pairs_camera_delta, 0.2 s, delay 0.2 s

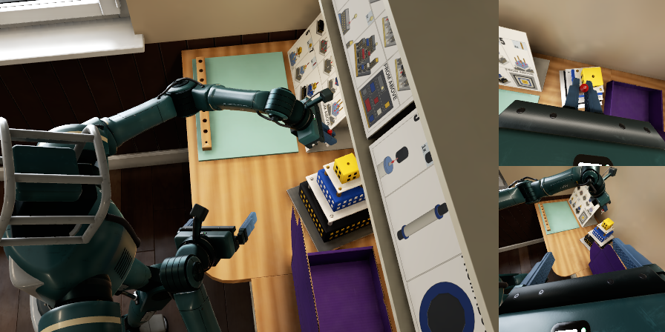R -50 109 1222, 33 -38 87, 93 -4 -37, 110. L 206 -73 1512, 65 33 69, 9 86 -51, 11. Base. Camera 1623, -1 -51 -86

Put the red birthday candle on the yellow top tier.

R: position x=+0 y=+0 z=+0 | L: position x=+8 y=+1 z=-5 rotation rx=+0.0 ry=+0.4 rz=-0.2 grip=-3 | base forward=+0 left=+0 turn_left=+0.0
